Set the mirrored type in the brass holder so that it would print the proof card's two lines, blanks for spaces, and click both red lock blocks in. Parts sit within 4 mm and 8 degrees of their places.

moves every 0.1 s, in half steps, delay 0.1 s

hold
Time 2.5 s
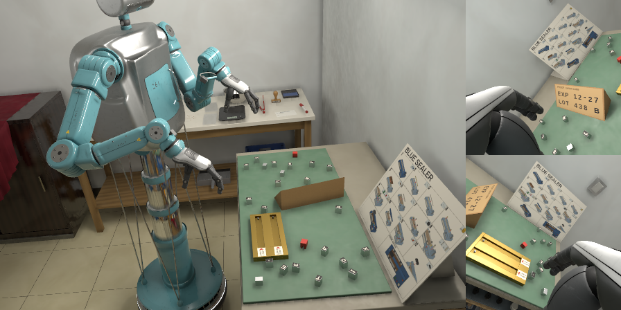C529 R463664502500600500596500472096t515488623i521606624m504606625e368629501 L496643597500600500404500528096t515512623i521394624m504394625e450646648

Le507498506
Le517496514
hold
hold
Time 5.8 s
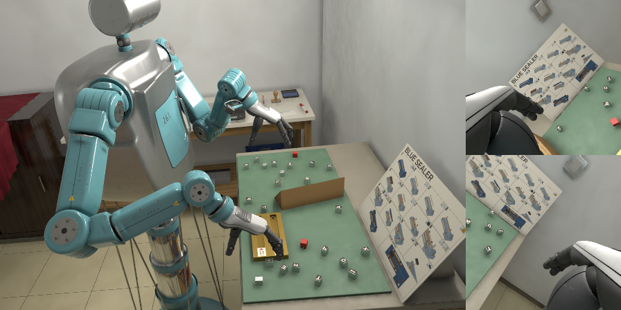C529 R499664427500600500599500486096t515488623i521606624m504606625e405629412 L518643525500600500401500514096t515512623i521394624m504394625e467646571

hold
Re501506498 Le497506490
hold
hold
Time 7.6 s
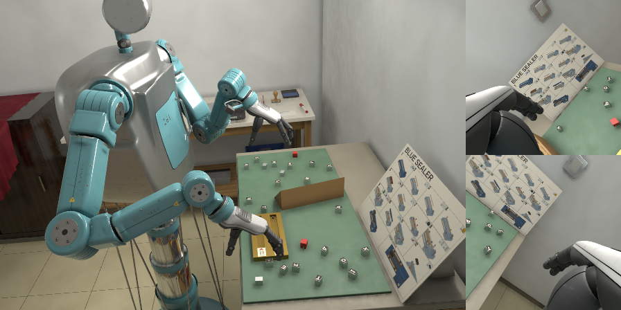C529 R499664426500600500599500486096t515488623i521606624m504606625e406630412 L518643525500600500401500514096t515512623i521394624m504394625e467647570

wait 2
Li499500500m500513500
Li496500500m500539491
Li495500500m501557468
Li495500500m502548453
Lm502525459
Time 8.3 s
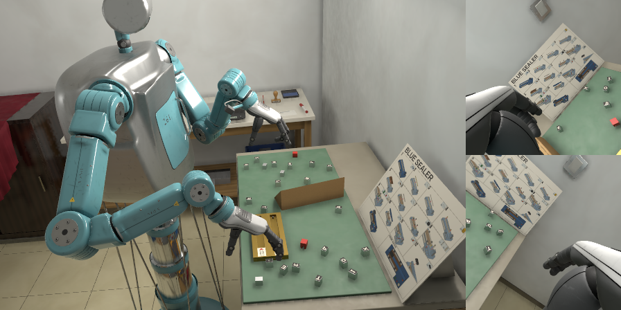C529 R499664426500600500599500486096t515488623i521606624m504606625e406630412 L518643525500600500401500514078t515512623i517395624m505443607e467647570

hold
Lm500501492
hold
Lm500500499
hold
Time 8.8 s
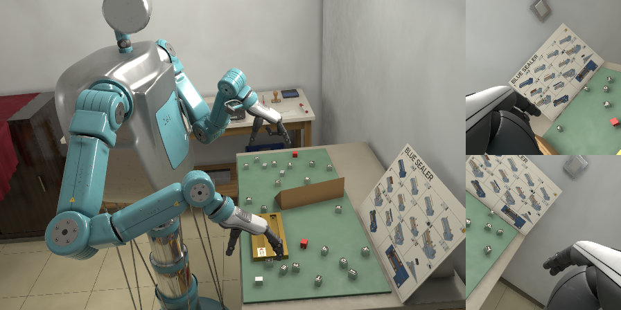C529 R499664426500600500599500486096t515488623i521606624m504606625e406630412 L518643525500600500401500514072t515512623i515395624m506457574e467647570

Ri499500500m500491500
Ri497500500m500470494
Ri495500500m501447474
Ri495500500m502448453
Rm502468456
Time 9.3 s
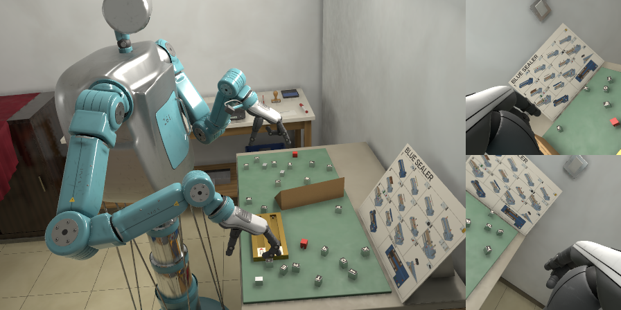C529 R499664426500600500599500486087t515488623i518605624m504575619e406630412 L518643525500600500401500514072t515512623i515395624m506457574e467647570

Rm501489473
hold
hold
hold
R513508520502512502500t500502501i500492502 L511504522500518502500t500497501i500508502e517500537
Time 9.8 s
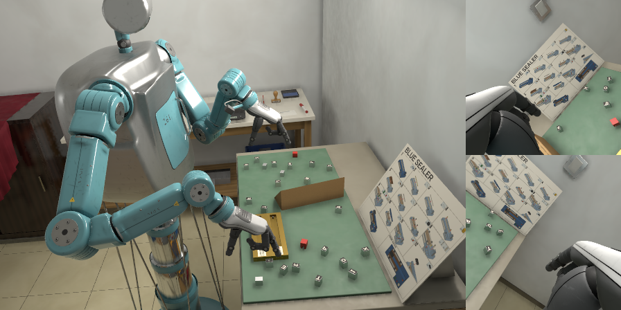C529 R499664426500600500599500486072t515488623i515605624m506543575e406630412 L518643525500600500401500514072t515512623i515395624m506457574e467647570

R528516542505526507500t500508502i500486502 L522508545501540506500t500492502i500514502e537496580
R543528567507538509500t500511501i500484501 L537516570503560510500t500489501i500516501e553484625
R553536582509546511500t500513501i500488500 L545520585502574512500t500489501i500512500e556466649
R557542587511550510500t500510500i500490500 L544520591504580515500t500490500i500510500e542460633
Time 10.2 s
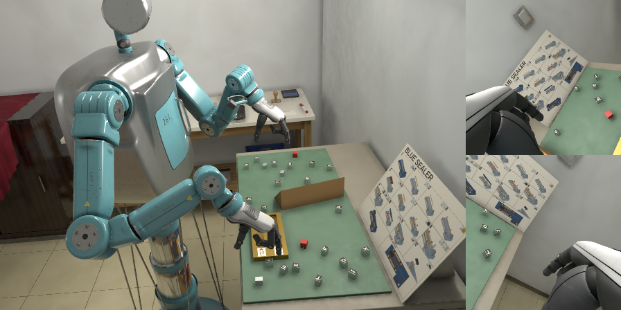C529 R504668434496600504595505470059t515493624i515592626m506543575e415637418 L522645533496600502408496539058t515505625i515408626m506457574e474645585

R555546584513550508500i500488500 L542520591506582513500t500490500i500512500e527460597
R548548575511546506500t500503498i500488500 L542522589509582511500t500490500i500512500e525460570
R542544564509540505500t500508499i500490500 L542524589509580509500t500490500i500510500e527456552
R531536551508530503500t500511500 L542524589511580508500t500491500i500505500
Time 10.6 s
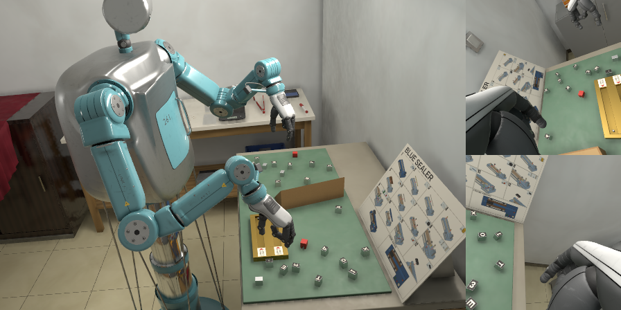C529 R515677453493599515578515439042t515504625i515578626m506543575e434648438 L531649553491599512447485584039t515493625i515422626m506457574e481637608

R521528537506520503500t500512500 L541526586511582506500t500491500e535440539
R510516517504510501500t500506500 L539528586514582502500t500502500i500502500e536440531
Rt500509499i501489498m500500499 L538530588514580500500t500492499i501512498m500500499e533440521
R500500500t499500500i499500500m500501500 L538532588514580498500t500498500i500501500m500499500e531444512
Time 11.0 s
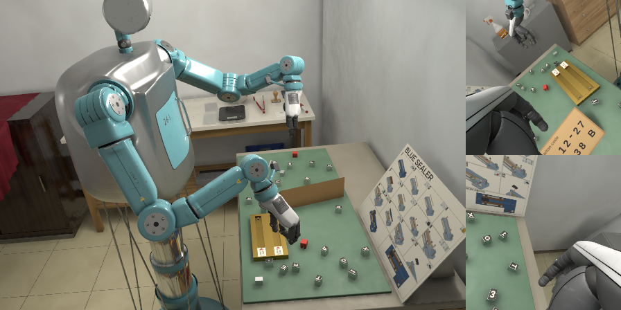C529 R520683461493598520566520428027t515516624i516573626m506543574e440651447 L541655573497597524504476597027t515484625i515427626m506457574e488625616

R500500500500500500500t500501500i499500500 L538530588513580496500t500495500i500498500e526452504
Rt500502500i499506500 L535530584511574495500t500498500m500500501
Rt500503500 L530528573511566495500
L523522556509552495500
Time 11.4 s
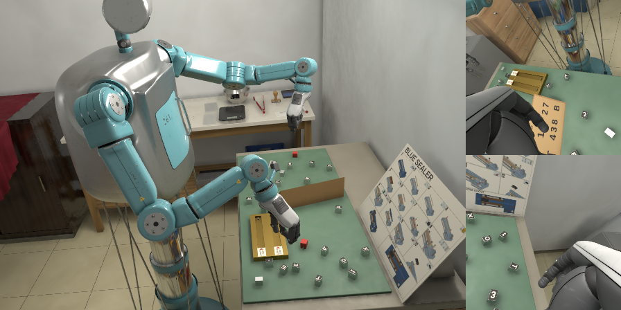C529 R520683461493598520566520427024t515518624i515571625m506544574e440650448 L549661591515594529555467577024t515481625i516428625m506456574e494615617

L517514539505538495500
L509508521503520496500
hold
hold
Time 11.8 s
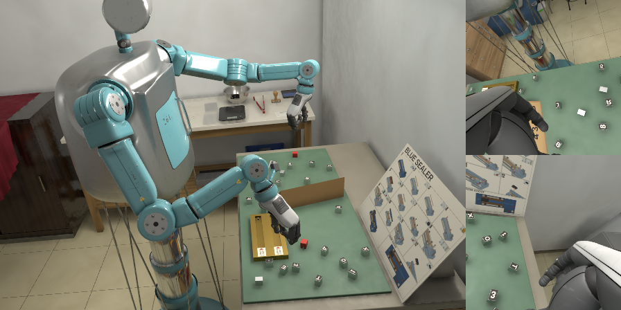C529 R520683461493598520566520427023t515521624i515573625m506544574e439650447 L553665601526593527573463557023t515479625i516427625m506457575e495612617

hold
R500498500
Re504508499 Le502506502
Re506514499 Le501512504
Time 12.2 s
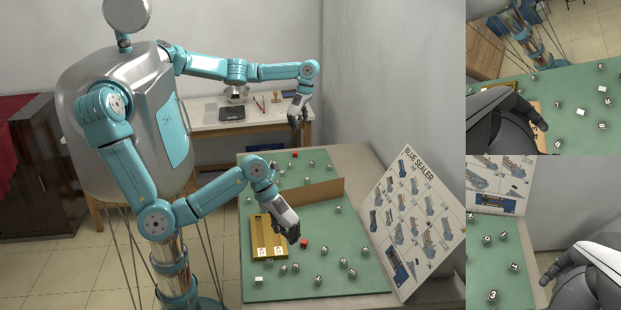C529 R520683461493598520566520427023t515521624i515573625m506544574e439650447 L553665601526592527573462557023t515479625i516427625m506457575e495612617

Re508520497 L500498500e503516506
Re510524497 Le503518506
R500498498e514530498 Le505524507
Re517532496 Le505526507
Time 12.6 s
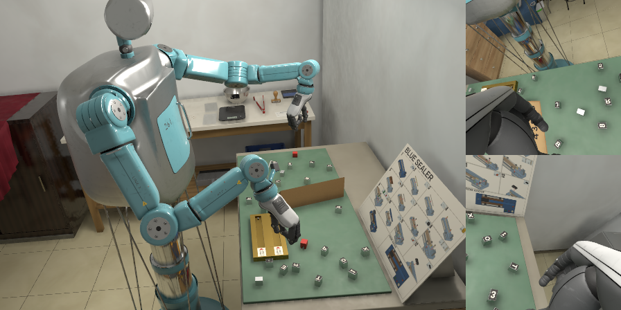C529 R520683461493598520566520427023t515521624i515573625m506544574e441654447 L553665600526592527573462557023t515479625i516427625m506457575e495615619

Re519534497 Le507526507
Re519534497 Le507526507
Re518532499 L500500500e507526505
Re518528499 Le508524503
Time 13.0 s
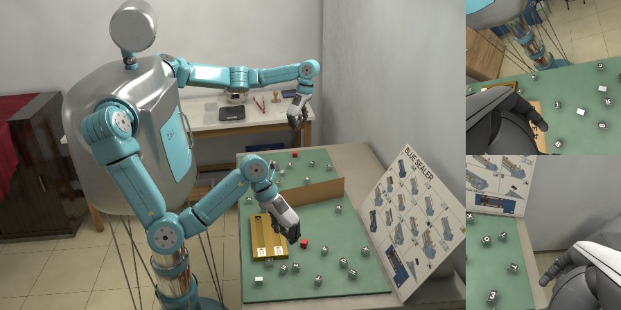C529 R520683461493598520566520427023t515521624i515573625m506544574e444662446 L553665600526592527573462557023t515479625i516427625m506457575e496621620

R500502502e516526498 Le506522503
Re514522498 L500502500e506516503
Le503508505
hold
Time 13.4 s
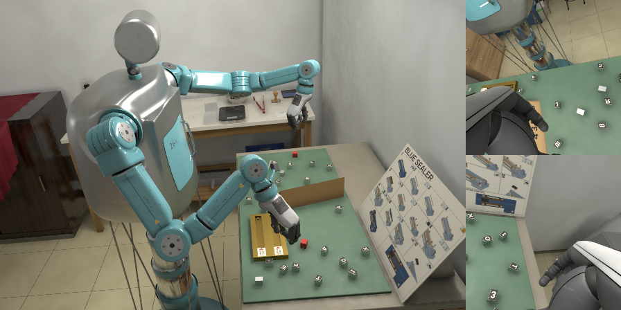C529 R520683461493598520566520427023t515521624i515573625m506544574e448667446 L553665601526592527573462557023t515479625i516427625m506457575e498626621

hold
hold
hold
R500504500 L500504500
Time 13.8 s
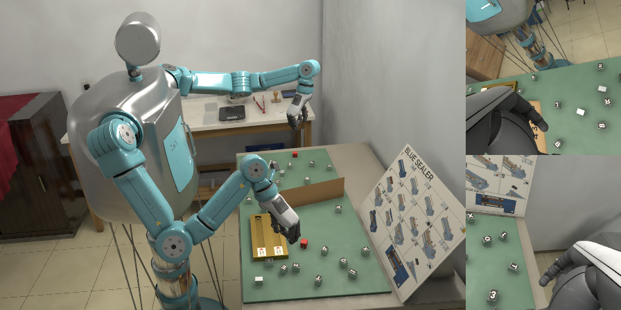C529 R520683461493598520566520427023t515521624i515573625m506544574e449668446 L553665601526592527573462557023t515479625i516427625m506457575e498626621

R500514500e500522514 L500514500e502516500
R500530500e501544524 L500530500e504532503
R500546500e500556526 L502546500e503544505
R502554500e496556526 L502554500e503548505
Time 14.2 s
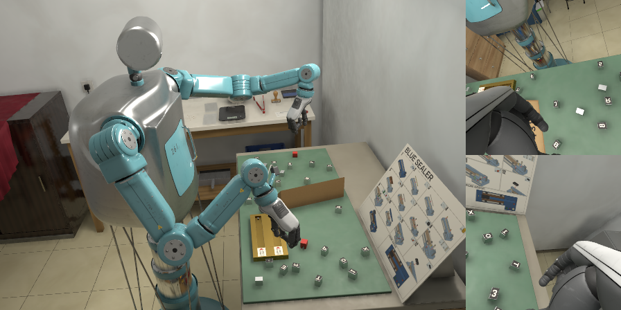C529 R520688461493598521566520428023t515521624i515573625m506544574e448673448 L553670601526592528573462557023t515479625i516427625m506457575e498630622

R500552500e497554522 L500550500e501546504
R500546500e500550518 L500546500e503544506
R500540500e504548517 L500540500e503542505
R500538500e504548517 L500540500e503542505
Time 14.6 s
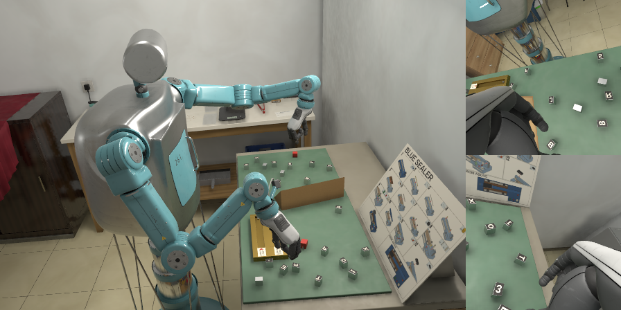C529 R520699461493598521566520428023t515521624i515573625m506544574e448684453 L554681601526592528573462557023t515479625i516427625m506457575e498640623

R500540500e504548517 L500540500e503542506
R500540500e503548521 L500540500e505542507
R500532500e507546523 L500532500e505540507
R500518500e511536524 L500516500e505528507
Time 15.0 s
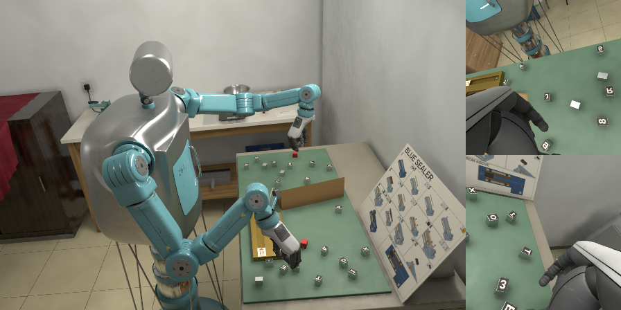C529 R520707461493598521566520428023t515521624i515573625m506544574e448695457 L554689600526592528573462557023t515479625i516427625m506457575e499649624

R500504500e507516519
hold
L498500500
hold
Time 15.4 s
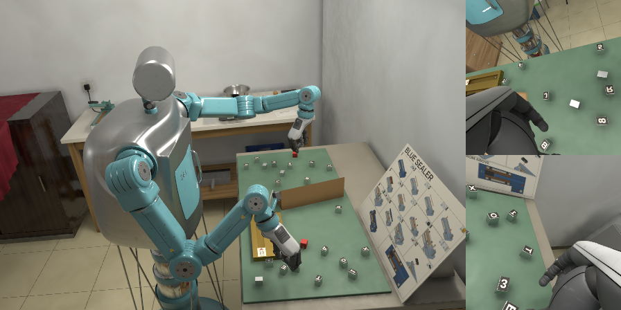C529 R520708461494598521566520428023t515521624i515573625m506544574e449699461 L554690601526592527573462557023t515479625i516427625m506457575e500652625

hold
R501502504496478499500e494498467
R501502508494454497500e488492430
R501504510493430495500e480488414
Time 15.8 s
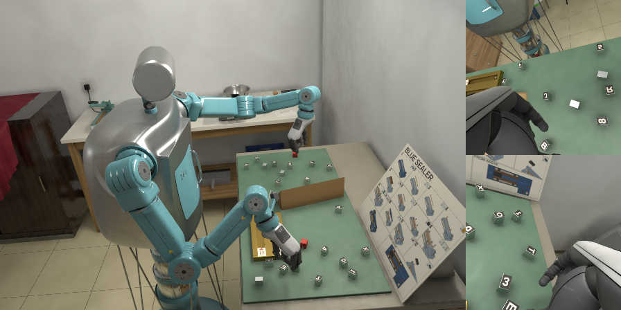C529 R521708462492598518574518435023t515521624i515573625m506544574e449699458 L554690601526592527573462557023t515479625i516427625m506457575e500653625

R498506514493412493500e474486424
R498508518493404493500
R498508518495402491500
R498512516497402490500
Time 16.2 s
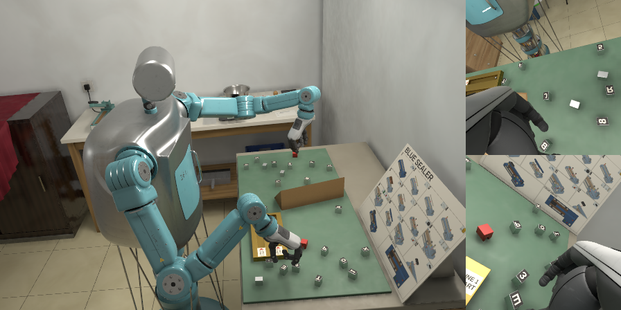C529 R520710464489599505599512491023t515521624i515573625m506544574e444696442 L553690601526592527573462557023t515479625i516427625m506457575e500653625

R496512514500404488500
R496512512502412488500
R498512512502422488500
R499512510503438492500
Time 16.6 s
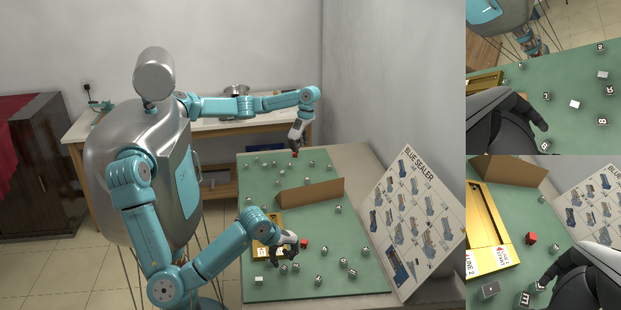C529 R520712467496600499583504555023t515521624i515573625m506544574e441692431 L554690600526592527573462557023t515479625i516427625m506457575e500653625

R499510506503456494500
R500504502503476496500
hold
hold
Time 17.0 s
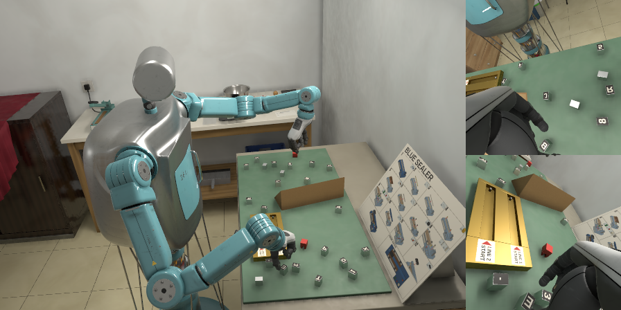C529 R520714468500600500565500576023t515521624i515573625m506544574e442689427 L554690600526592527573462557023t515479625i516427625m506457575e500653625

R500520498t500502500i500499500
R498538498t500508500i500493500
R498532498t500511500i500489500
R500516500500498500500t500510500i500490500
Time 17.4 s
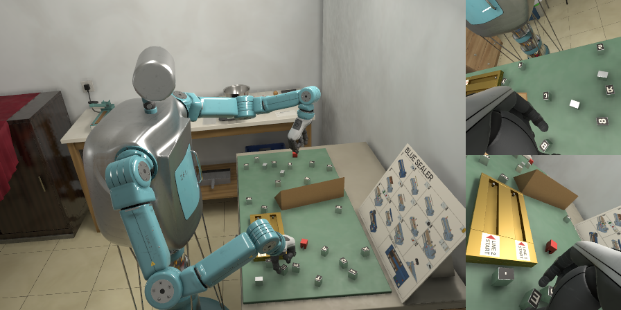C529 R519719468500600500565500576017t515525624i515570625m506544574e441690428 L554690600526592527573462557023t515479625i516427625m506457575e500653625

Rt500501500i500499500
R500502500t501507498i501494498m500499498
Rt501514496i502487496m500500497
R500498500t502518494i503483494
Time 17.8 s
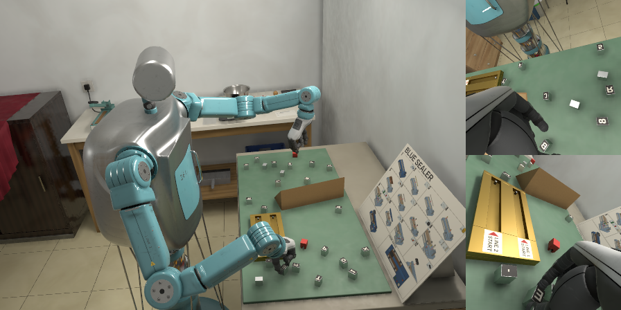C529 R520720468500600500564500577008t515531624i515564625m506544574e441690428 L554690600526592527573462557023t515479625i516427625m506457575e500653625

R500484500m500500497e503500505
R499468504500504500500t501518494i502483495m500500497
R499448524497522504500m500500497
R499436548495542505500m500500497
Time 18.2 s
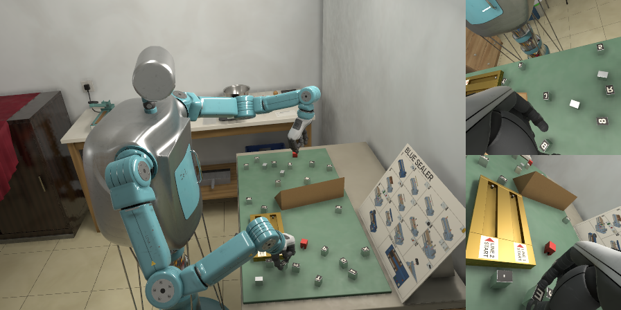C529 R519715468499600500567501574007t515532624i515563625m506544570e441690429 L554690600526592527573462557023t515479625i516427625m506457575e500652625

R498454572493562509500t502517494i503483494m500500497
R498482587492576511500
R498500587495576509500m500500497
R497508576497568508500
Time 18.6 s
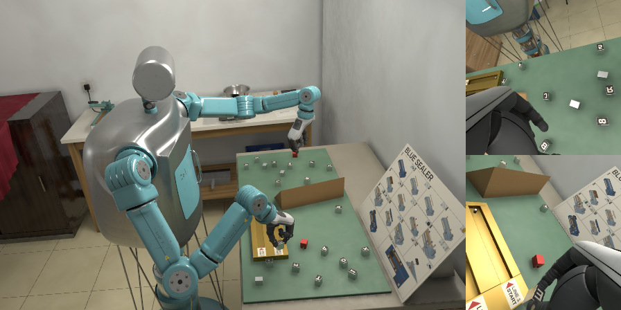C529 R519707484492600497593509536007t515532624i515563625m506544567e448693439 L554690601526592528573462557023t515479625i516427625m506457575e500652625

R498514558499552508500m500500497e521514568
R499518538499536506500e515502534
R500512518500520502500e509498511 L500500500
hold
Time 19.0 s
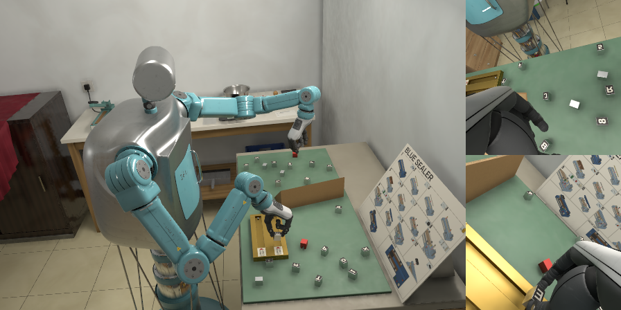C529 R518710496486599499599514502007t515532624i516563625m506544564e453696454 L554690601526592527573462557023t515479625i516427625m506457575e500653625

hold
R500500500
R500504500
R498516498500500498500
R499526496499502496500
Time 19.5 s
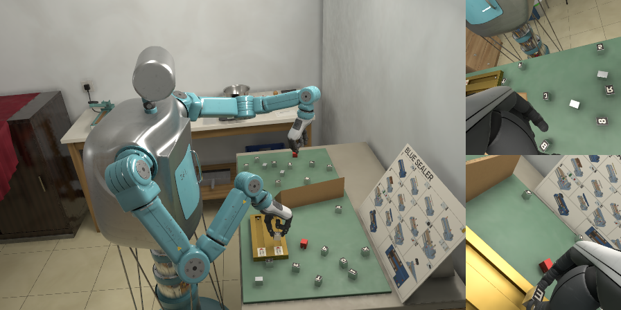C529 R518711496486599500599514500007t515532624i516563625m506544563e453696454 L554690601526592527573462557023t515479625i516427625m506457575e500653625

R498524498
R500516500
R504508501
R506504499500500498500
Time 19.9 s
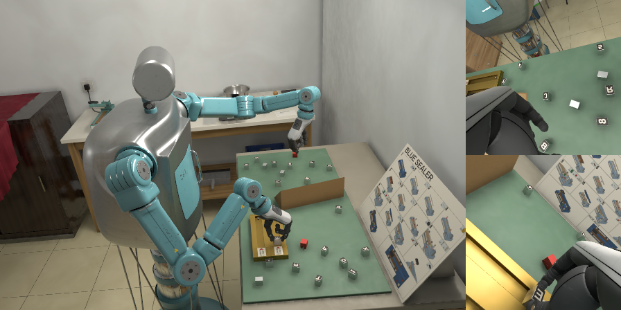C529 R518715495488599499599512499007t515532624i516563625m506544563e450697453 L553690601526592527573462557023t515479625i516427625m506457575e500653625

R502506500499500490500
R496508499500502482500
R493508495501502480500
R493506493500500484500
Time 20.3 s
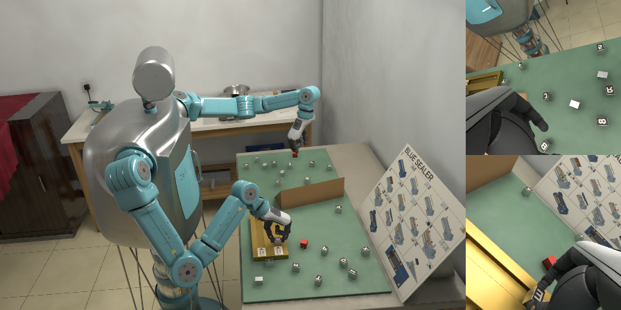C529 R518717495494600499600506499007t515531624i516562625m506544563e447698452 L553690601526592527573462557023t515479625i516427625m506457575e500653625

R497504492
R499502492
hold
hold
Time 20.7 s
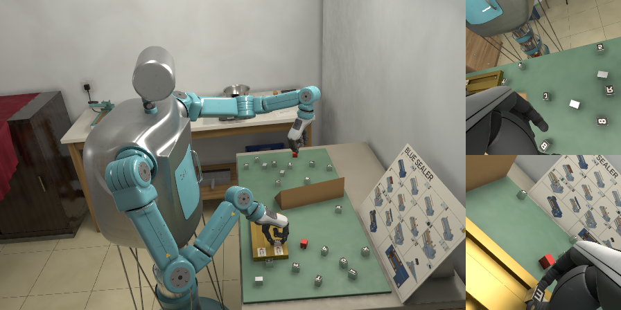C529 R517717494502600500600498499007t515531624i516563625m506544563e443699449 L553690601526592527573462557023t515479625i516427625m506457575e500653625

hold
Rt501509498i501492498 L507506505498480502500e501492504
Rt499500500i500499500 L514512512493456505500e501482508
R500500500t500499500i500501500 L521520521489432507500e498474516
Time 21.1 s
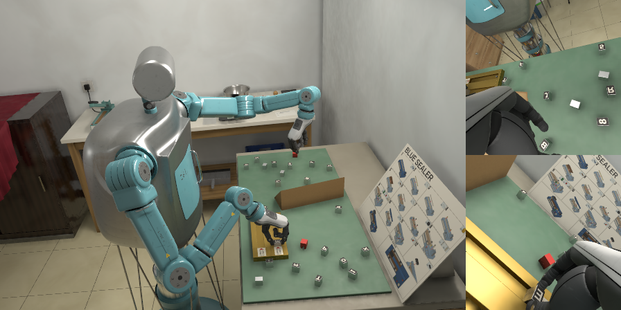C529 R517717494502600500600498499007t516531624i516563625m506544563e443699449 L554691601524593528570463561023t515479625i516427625m506457575e500652626

Rt500498500i500501500 L526526528485414506500e493486519
R498500500t500498500i500502500 L528530530481408503500e485504522
R500496500t500498500i500502500 L526532530482408501500
R500484500t500492500i500508500m500499504 L524532532482408498500
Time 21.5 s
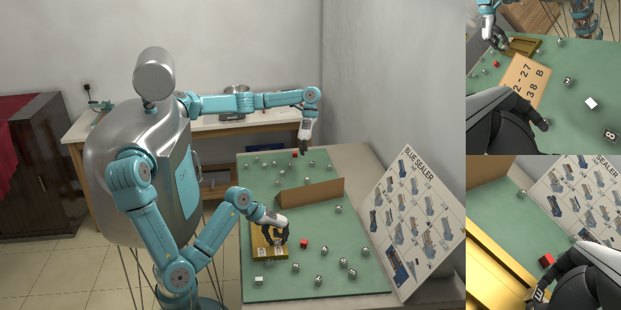C529 R517717494501600499600499499011t515529624i516565625m506544563e443699449 L558696606503596526525474593023t515479624i516427625m506457575e498649629

R504470501i500507500m500500506 L524534532483408494500
R531450496496496499500m500500506 L524538534483408492500
R560438490492492499500m500500506 L522540531484408488500
R587442486490488501500m500500505 L520542527488416486500
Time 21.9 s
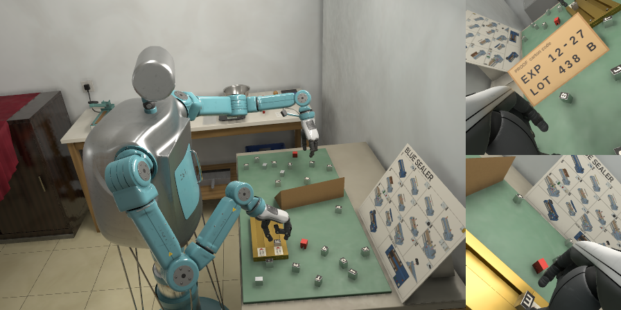C529 R520711493502600498600498500021t515522624i516572625m506544569e448698450 L563704612492599511458487590023t515479624i516427625m506457575e490655637

R601456486490486501500m500500504 L517540523492426487500
R609468485490486501500 L512534518493444489500
R609480483488484498500e576438492 L509526511495460491500
R612494481488484498500e570434488 L505516507499478496500
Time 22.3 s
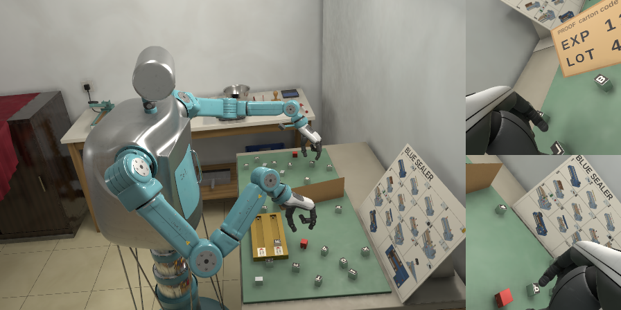C529 R540701490501600491600499510022t515521624i516573625m506543574e466688452 L567712617498600501417498555023t515479624i516427625m506457575e479659644

R614508479488486498500e560438504
R611522483488486496500
R607534485488484496500
R593544485490486497500
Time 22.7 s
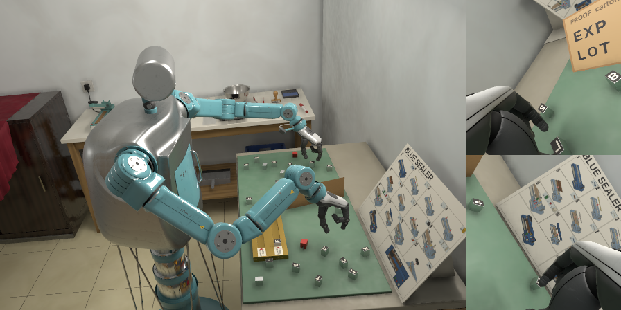C529 R565702486503598482598500521022t515521624i516573625m506544574e480674453 L568714618500600500412500547023t515479624i516427625m506457575e478660645

R579550487491488495500
R554550489493492495500
R533542494496496497500
R516526498498498498500
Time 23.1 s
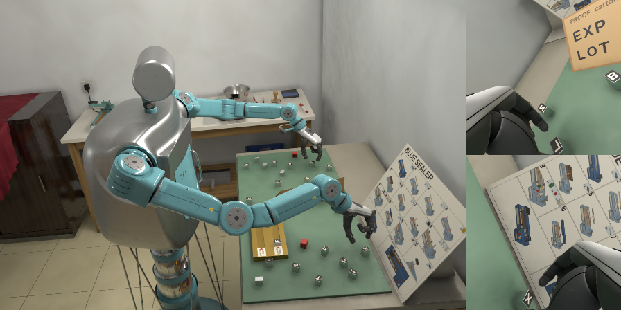C529 R582711483507597476596501529022t515521624i516573625m506544574e488665463 L568714618500600500412500547023t515479624i516427625m506457575e478660645

hold
hold
hold
hold
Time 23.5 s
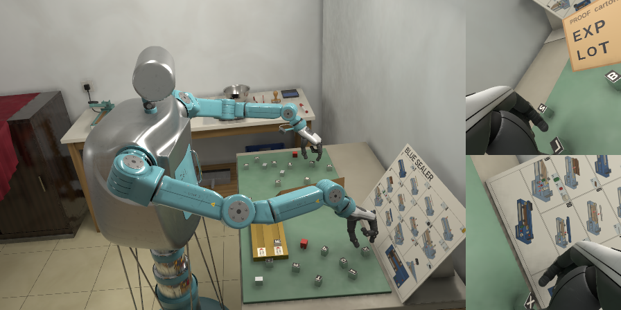C529 R584714483508597475595500530022t515521624i516573625m506544574e489663465 L568714618500600500412500547023t515479624i516427625m506457575e478660645

hold
R501520494t500505500i500496500
R502536488t500510500i500490500
R503530492500498500500t500511500i500489500
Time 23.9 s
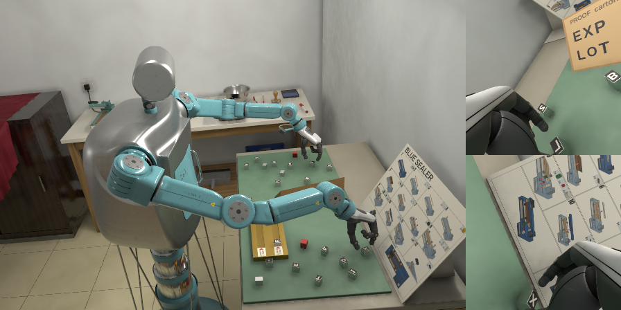C529 R584717482508597475595500530019t515523624i516571625m506544574e489663466 L568714618500600500412500547023t515479624i516427625m506457575e478660645

R503514496t500501500i500499500
R500504498t501507498i501493498m500500499
Rt501513496i502487496m500500497
Rt501519494i502482494
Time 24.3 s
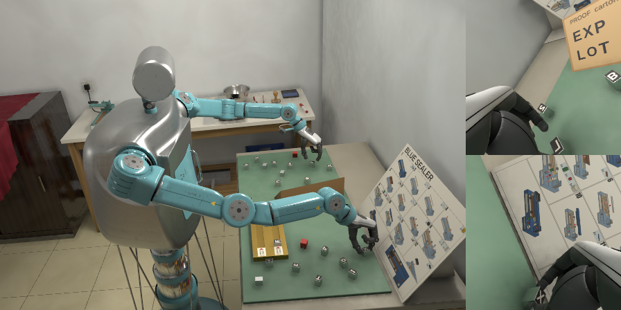C529 R584720481508597475595500531009t516530624i516564625m506544573e489663467 L568714618500600500412500547023t515479624i516427625m506457575e478660645

R500496500m500500497
R500484500m500500497
R498470500500496500500t502517495m500500497
R481454503500478500500m500500497
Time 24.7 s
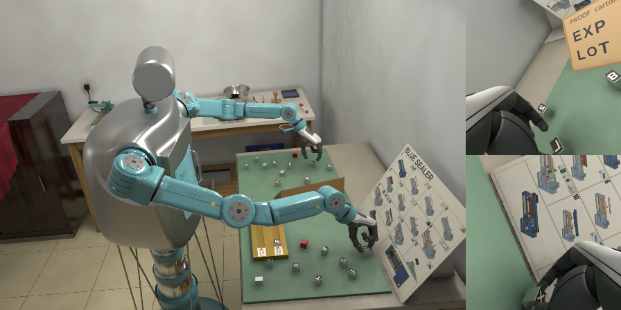C529 R584718481508597475595500531007t515531623i515563625m506544570e489663466 L568714618500600500412500547023t515479624i516427625m506457575e478660645

R462442511502456498500m500500497
R442452512503434496500
R427474516502414498500m500500497
R419490517504404499500
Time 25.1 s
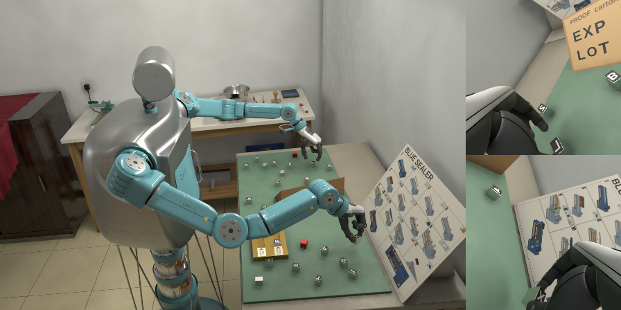C529 R575708483518596481577498564007t515531624i515563625m507544566e483669454 L568714618500600500412500547023t515479624i516427625m506457575e478660645

R419494519504402499500 L500500500
R419498517506402499500m500501498
R421498517506402501500
R423500518506402503500
